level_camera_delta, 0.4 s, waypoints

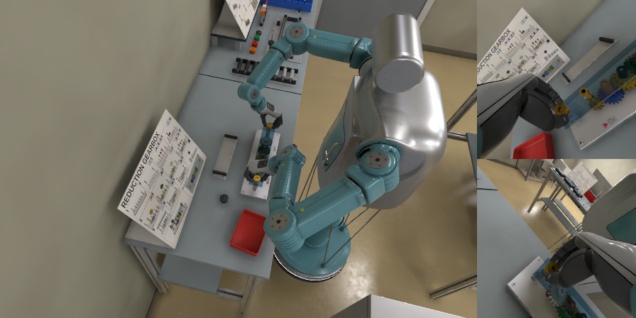R 189 1075 922, 0 100 0, 100 0 -3, 20, tips 14 30 125, 21 65 126, 4 63 125. L 125 1078 649, 0 100 -1, 97 0 -22, 20, tips 15 -27 124, 21 -64 126, 4 -61 125. Base. Camera 1180, 4 82 56, 100 -5 0

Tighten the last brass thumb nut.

R502500500500599500485t503514496i500491497m500499500 L502501499501599499484t501488497i499512496m501504498 B500500500
